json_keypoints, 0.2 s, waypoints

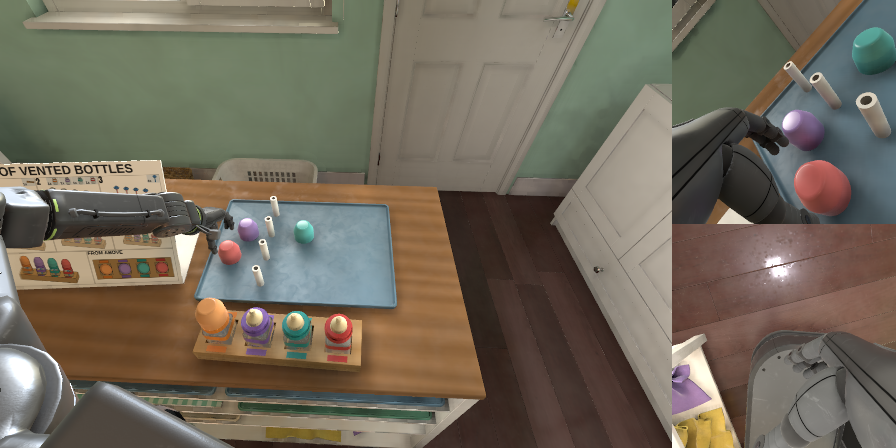R 181 -242 505, 47 68 -56, -40 -40 -83, 81, tips 13 -10 103, 18 89 104, 3 90 105, -11 90 102, -24 88 86. L 497 482 845, 0 -1 -100, -99 -17 0, 66, tips 12 0 104, 20 -78 105, 5 -78 105, -8 -34 55, -18 -33 50. Base. Head 22 48. Camera 125 31 1467, 62 25 -74, 38 -93 0
{"right": {"points": [124.7, -323.9, 571.8, 201.2, -221.7, 546.5, 161.1, -261.7, 463.4], "thumb": [12.6, -10.4, 103.3], "index": [17.7, 89.0, 104.3], "middle": [3.3, 89.6, 105.3], "ring": [-10.5, 89.9, 102.2], "little": [-23.7, 87.9, 85.7]}, "left": {"points": [496.9, 483.2, 964.8, 454.4, 474.9, 845.0, 538.9, 489.6, 844.7], "thumb": [12.3, 0.2, 104.1], "index": [19.5, -78.2, 105.2], "middle": [5.4, -78.2, 104.9], "ring": [-8.1, -34.0, 55.5], "little": [-18.1, -32.9, 50.0]}, "base": [0.0, 0.0, 0.000], "head": [0.386, 0.838]}

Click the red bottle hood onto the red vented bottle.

{"right": {"points": [125.0, -323.8, 571.5, 201.5, -221.6, 546.4, 161.4, -261.5, 463.3], "thumb": [12.5, -10.3, 103.3], "index": [17.8, 89.0, 104.3]}, "left": {"points": [497.2, 483.0, 964.2, 454.5, 475.3, 844.3, 539.6, 490.1, 844.1], "thumb": [12.4, 0.8, 104.2], "index": [19.5, -78.3, 105.2], "middle": [5.4, -78.4, 105.0], "ring": [-8.1, -34.2, 55.6], "little": [-18.0, -32.9, 50.0]}, "base": [0.0, 0.1, 0.000], "head": [0.388, 0.838]}
